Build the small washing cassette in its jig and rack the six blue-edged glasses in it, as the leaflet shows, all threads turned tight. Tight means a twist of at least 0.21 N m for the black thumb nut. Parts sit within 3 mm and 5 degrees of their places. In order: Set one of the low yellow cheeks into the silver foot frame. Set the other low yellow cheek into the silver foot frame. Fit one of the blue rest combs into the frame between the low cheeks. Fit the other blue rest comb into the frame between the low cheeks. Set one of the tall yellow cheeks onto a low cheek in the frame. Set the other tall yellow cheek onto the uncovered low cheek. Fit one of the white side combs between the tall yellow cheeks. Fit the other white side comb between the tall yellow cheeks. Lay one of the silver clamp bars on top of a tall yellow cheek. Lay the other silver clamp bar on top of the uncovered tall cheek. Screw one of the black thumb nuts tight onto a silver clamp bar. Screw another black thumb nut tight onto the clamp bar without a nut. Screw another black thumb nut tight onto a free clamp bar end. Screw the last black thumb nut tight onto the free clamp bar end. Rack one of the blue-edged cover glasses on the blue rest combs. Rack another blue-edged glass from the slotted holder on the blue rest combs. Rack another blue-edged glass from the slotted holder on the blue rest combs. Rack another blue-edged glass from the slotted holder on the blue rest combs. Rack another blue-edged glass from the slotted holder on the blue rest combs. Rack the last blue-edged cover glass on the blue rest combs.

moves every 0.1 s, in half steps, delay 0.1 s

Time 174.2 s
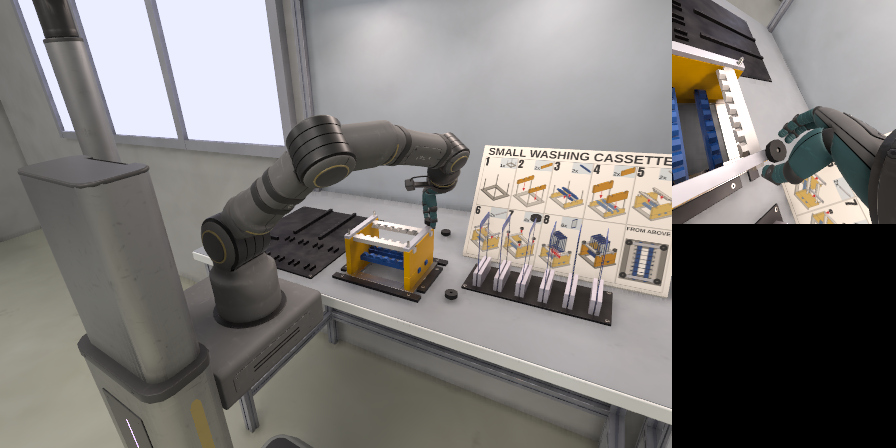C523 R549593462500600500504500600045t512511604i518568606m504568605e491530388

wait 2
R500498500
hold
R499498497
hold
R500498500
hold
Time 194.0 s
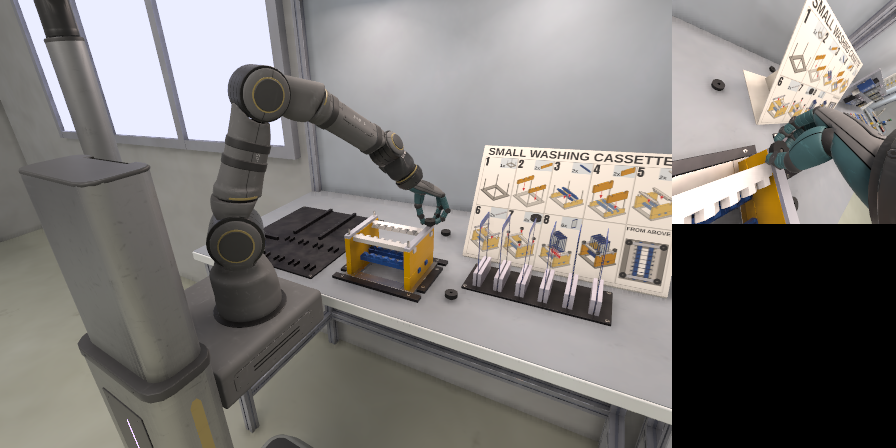C523 R549593462499600501600500507017t515526606i520554604m503556603e465509419

hold
R502498496498540499500
R502498496497582501500e529514528
R503498497496618500500
R502498496496634498500
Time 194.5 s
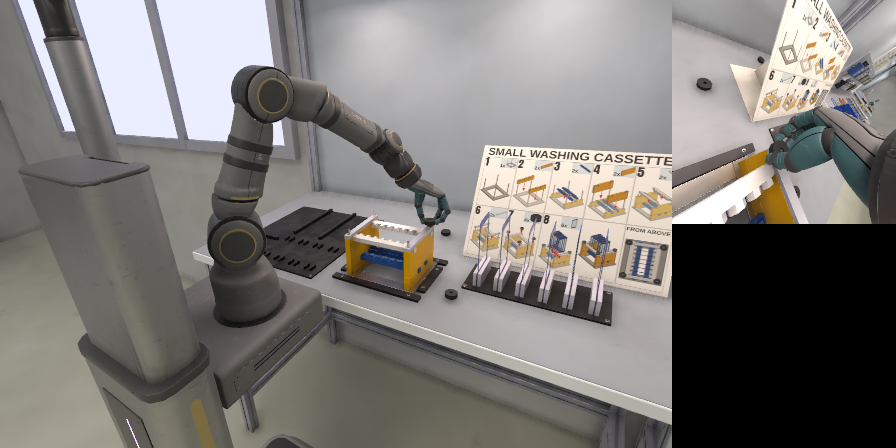C523 R549593462499600502599502484017t515526606i520554604m503556603e466510420

R502496494496640498500
R500496496496642498500
R500498496496642498500
R498498495496634500500
R497498497496598500500
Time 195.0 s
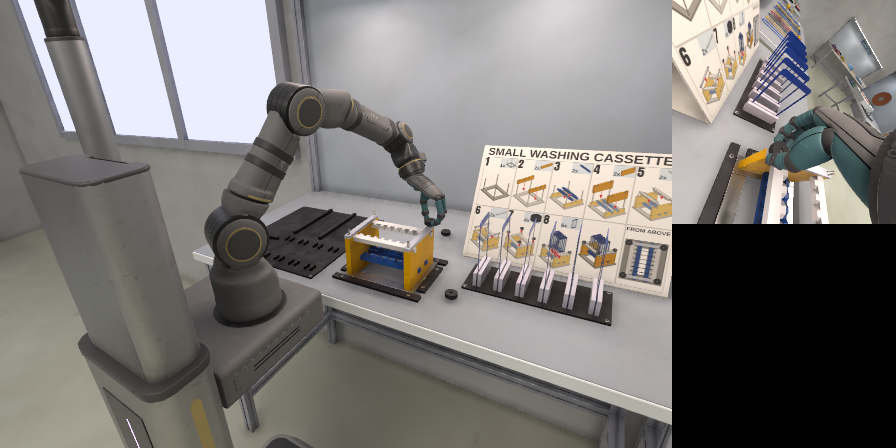C523 R550593462500600502548502412017t514525606i520553604m503556603e479518431

R495498496496558500500
hold
R494498498497510501500
hold
hold
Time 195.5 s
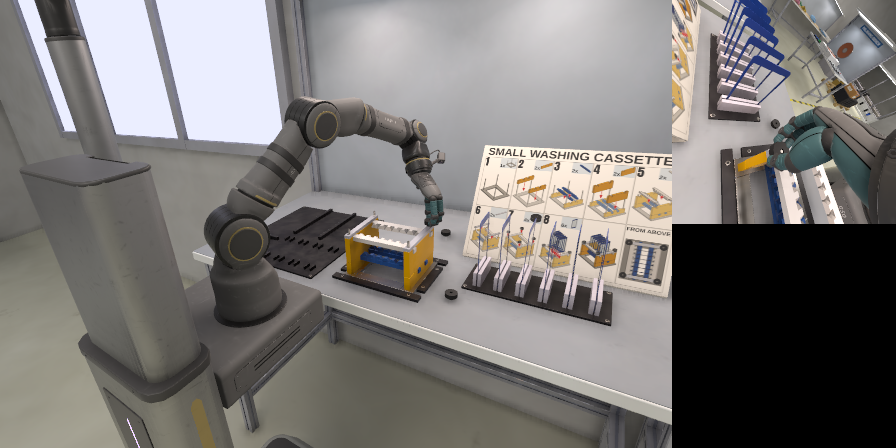C523 R550593462501600501516501401017t512525606i520552604m504556603e485526437

hold
R493498497497522501500e516518503
R493498497497540501500
R493498497499542502500
hold
hold
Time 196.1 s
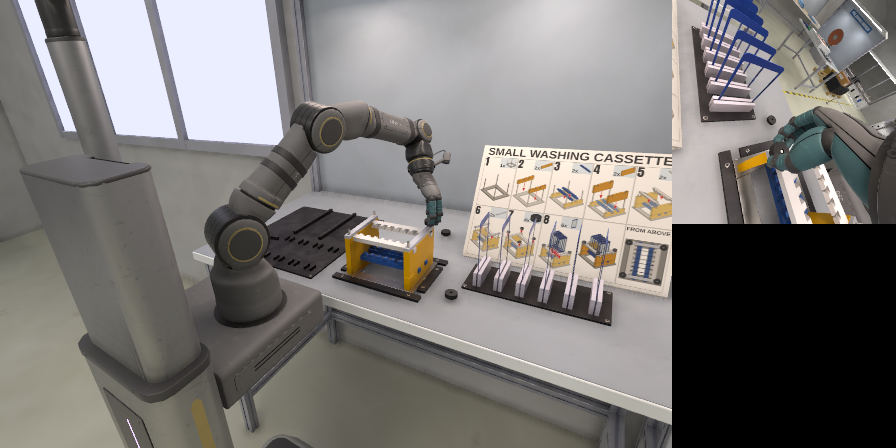C523 R550593462501600501501501400017t512524606i520552604m504556603e488529438

hold
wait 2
Rt503517495i499493497m500491496
Rt501500500i500500501m500499500
Rt500499500i500501500m500501500
R493498501497494501500t500499500i500502500m500502500
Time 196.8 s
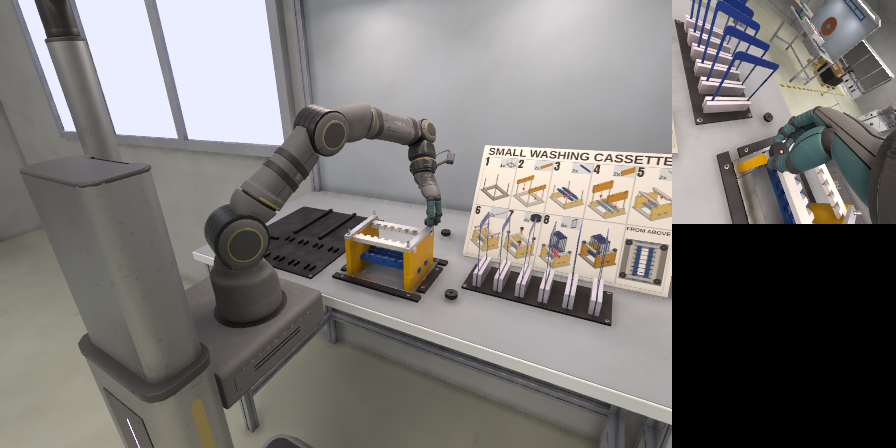C523 R550593461501600501496501400019t511523606i521552604m504556603e489530438

R497500501497456501500t499500499i500502499m500502500
R499500502497414501500t499499499i500502499m500503500
R499498502499378502500t500490498i500510500m500509501
R497498501499360502500t501486498i498515501m500513501
R497498501500354500500t501490499i497511502m500510502
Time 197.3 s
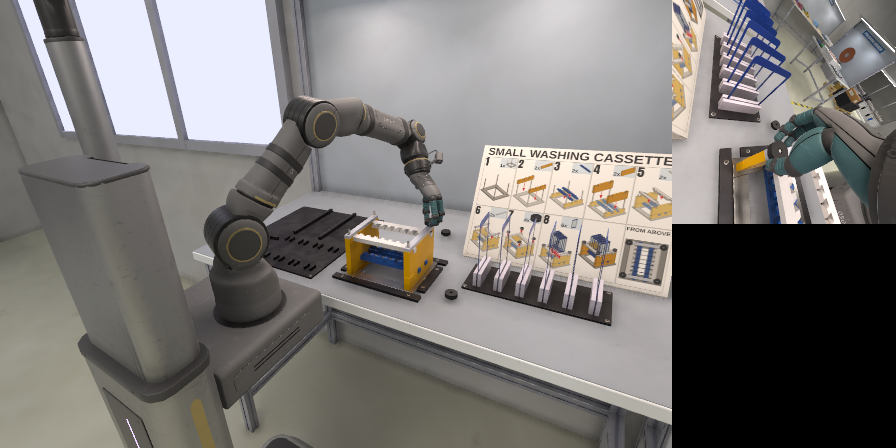C523 R550593462500600500528500404028t511518605i521557604m504561603e484524436

R495500502500352500500t501497500i497504501m500504501
R495500502500352500500m500499501
R496500500498358499500t501502500m500497500
R497498501499394497500m500497500
hold
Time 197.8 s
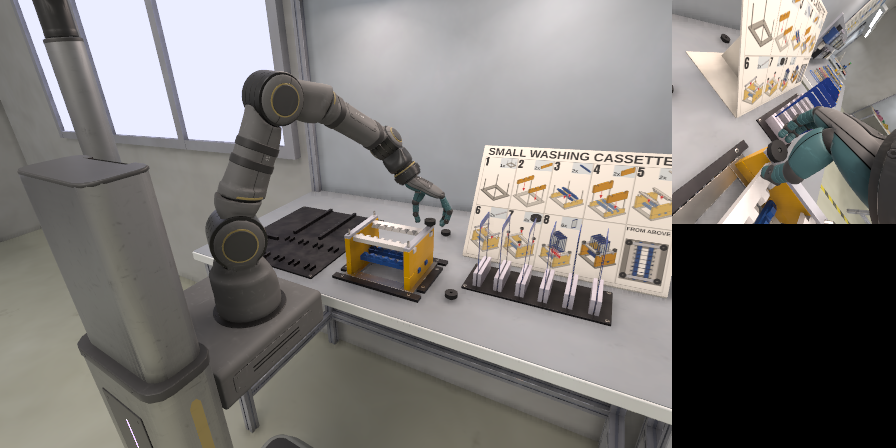C523 R549593462499600500595501469046t512510604i518567605m504569605e469511423

Rt500501500
hold
hold
hold
hold
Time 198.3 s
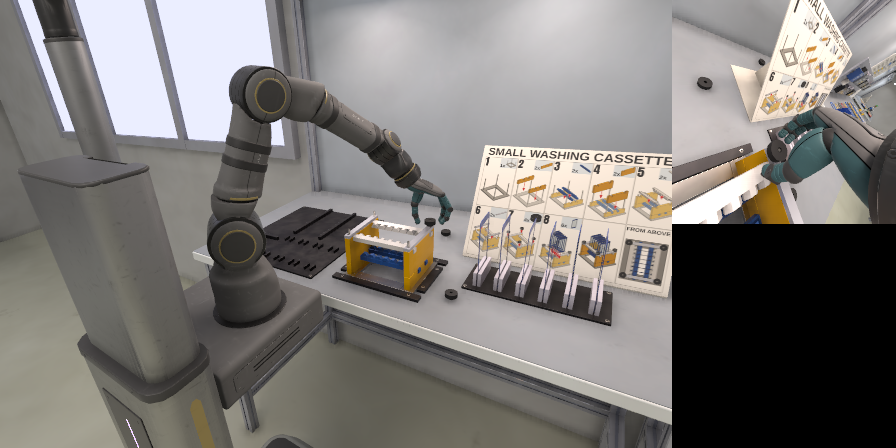C523 R549593462501600500600499495044t513511604i518567605m504567605e466509420

hold
hold
R502502501
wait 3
R500500500
hold
hold
Rt501513500i500488500m499488500
Rt502520500i501487500m499487499
Rt503525497i500482496m500483494
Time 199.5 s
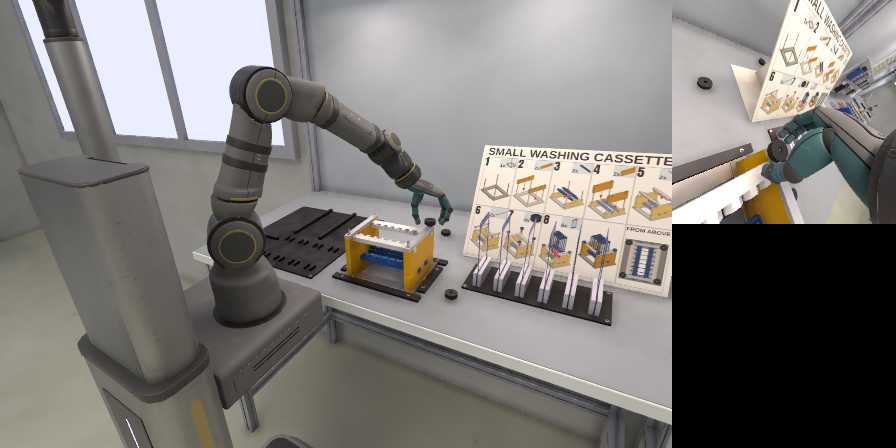C523 R549593462501600500600499495039t513514604i518565605m504565605e466510420

Rt503525494i500482494m501483492
Rt504531488i499482494m501484492
Rt503531488i499483494m501484492
Rt502532487i498483493m501484491
hold
hold
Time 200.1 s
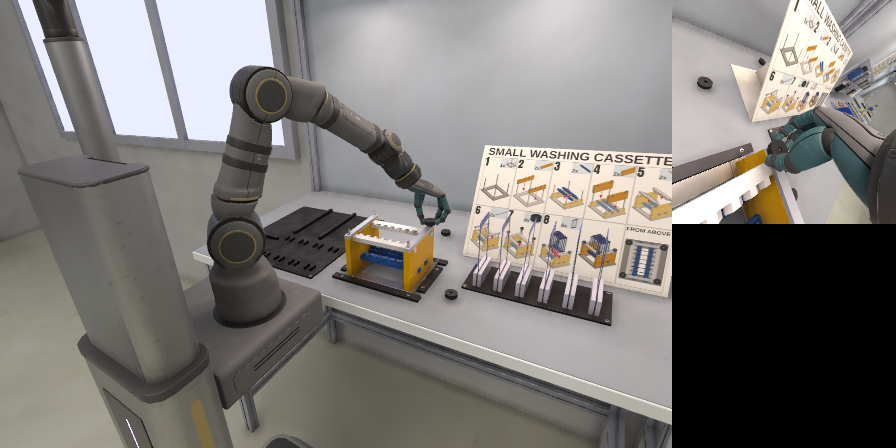C523 R549593462500600500600500495018t514524606i521554604m503555603e466510420

R502500501500538500500i497485494
R502500501500576500500e534516528
R502500501500610500500
R501500498498620499500
R501498498499592497500
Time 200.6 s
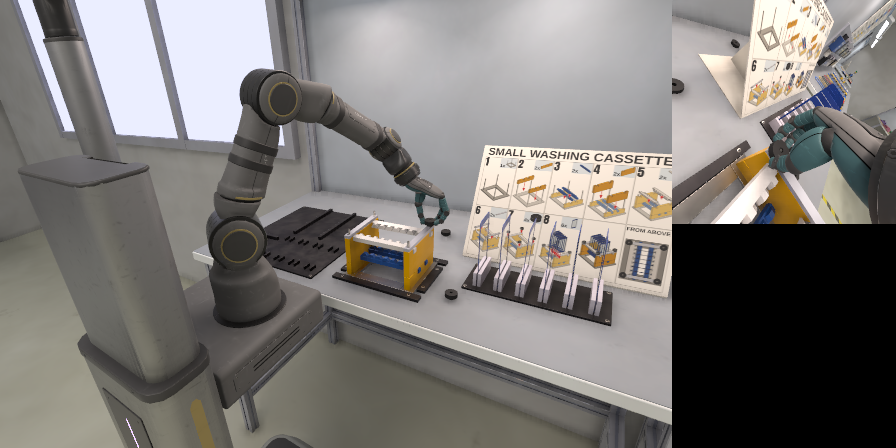C523 R549593462499600500591501460017t508525605i522553604m504556603e470511423

R500498496498556499500
hold
hold
hold
hold
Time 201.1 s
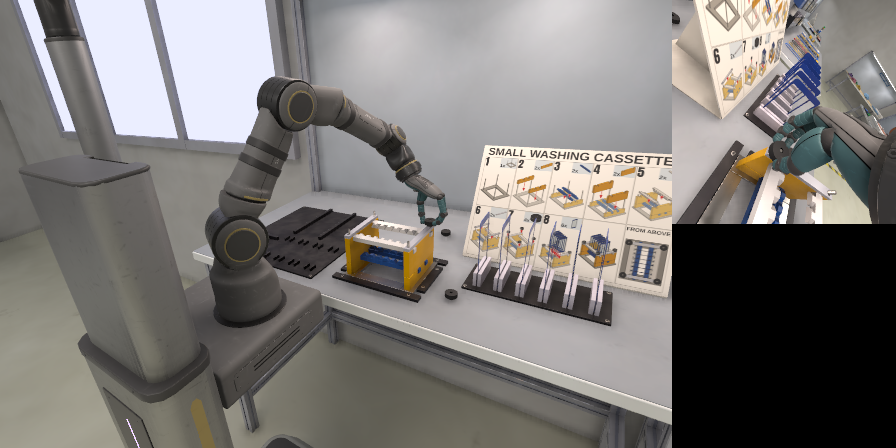C523 R549593462500600500574500433017t504525604i522552604m504556603e475515428

R499498497500528500500
R499498497500550500500
R499500497500552500500
hold
hold
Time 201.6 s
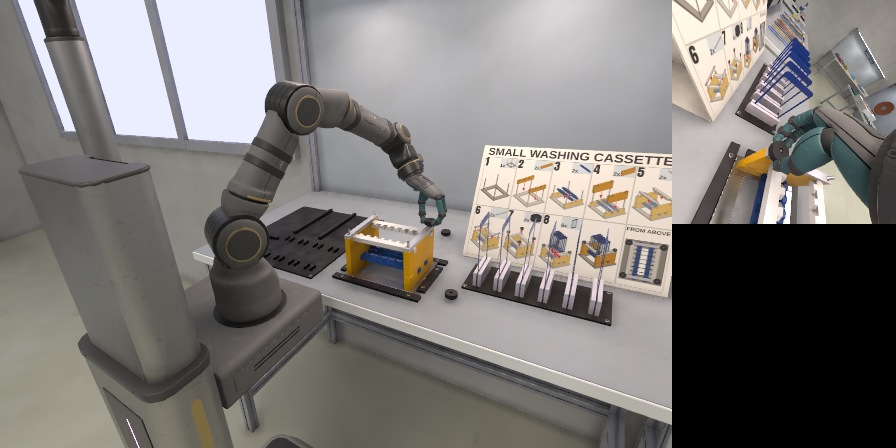C523 R550593462500600500559500419016t503525604i522552604m504556603e478518431

hold
hold
hold
hold
R499498497500528500500
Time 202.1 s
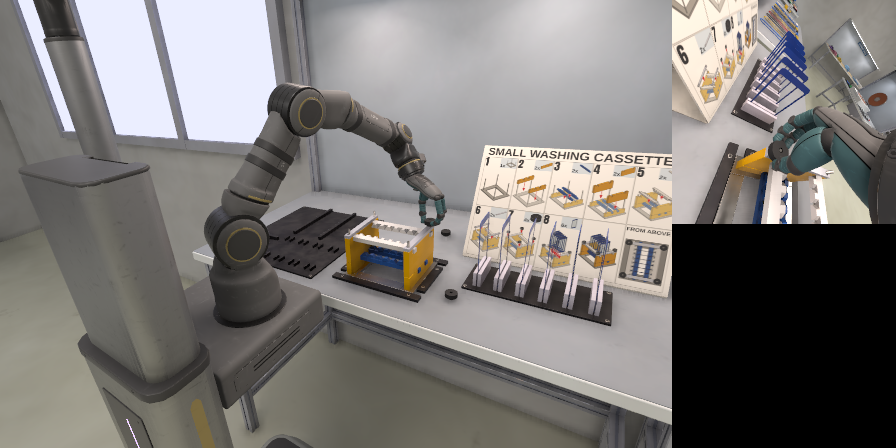C523 R549593462500600500555500417017t505525605i522552604m504555603e479519432

R499498497500550500500
R499500497500550500500
R498500499
R498498499500516500500
hold
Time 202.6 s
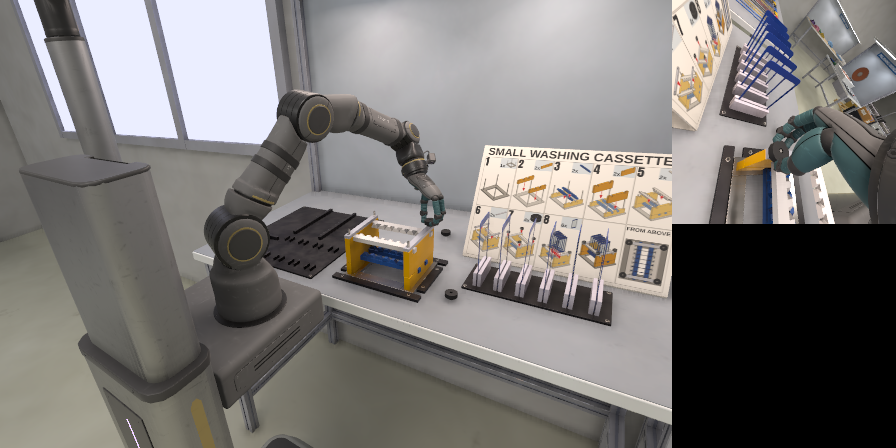C523 R550593462500600500535500406015t502526604i521551604m504556603e482522435

hold
hold
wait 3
R496498498500528500500
R496498498500550500500
R498498499500550500500
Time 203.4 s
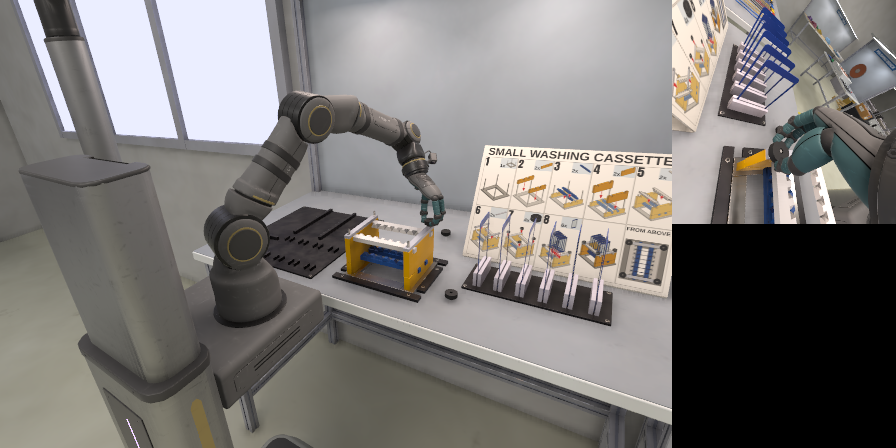C523 R550593462500600500531500405015t502526604i521551604m504555603e483523436

R498498499499534502500
hold
hold
hold
hold
